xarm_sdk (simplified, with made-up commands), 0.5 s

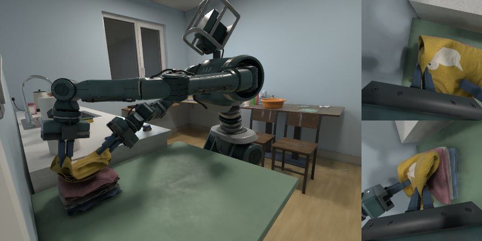R 595 187 958, 79 33 -52, -48 -20 -86, 7. L 692 228 964, 19 6 -98, -90 -39 -20, 5. Base. Camera 540 793 1182, -35 -91 -23, -93 37 -5
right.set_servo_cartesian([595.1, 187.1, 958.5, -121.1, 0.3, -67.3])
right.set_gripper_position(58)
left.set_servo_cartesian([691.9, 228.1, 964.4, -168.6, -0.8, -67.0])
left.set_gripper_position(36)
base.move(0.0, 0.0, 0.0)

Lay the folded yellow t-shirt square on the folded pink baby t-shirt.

right.set_servo_cartesian([593.1, 184.4, 944.2, -121.1, 0.4, -67.3])
right.set_gripper_position(49)
left.set_servo_cartesian([690.5, 226.1, 949.8, -169.8, -0.9, -66.9])
left.set_gripper_position(0)
